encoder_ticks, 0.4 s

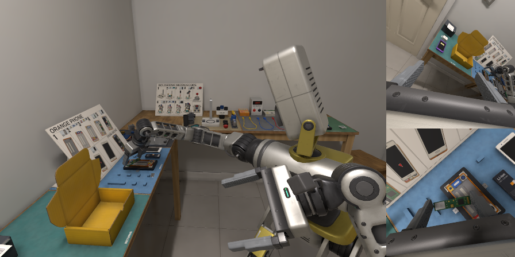R joints -23 81 44 95 -126 98 63, 352 -646 841, 15 -48 -86, -95 -30 0, 79. L joints 70 27 -26 124 -111 88 52, 427 41 1034, 56 -71 -42, -57 -70 43, 110. Torso joints 206. Camera 686 258 1322, -58 -74 -34, -78 62 -2
1783,2967,2544,3127,614,3166,2769,79,2841,2360,1758,3464,790,3048,2641,110,206

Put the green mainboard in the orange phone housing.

1775,3050,2469,3045,645,3236,3063,76,2841,2360,1758,3464,790,3048,2641,110,206
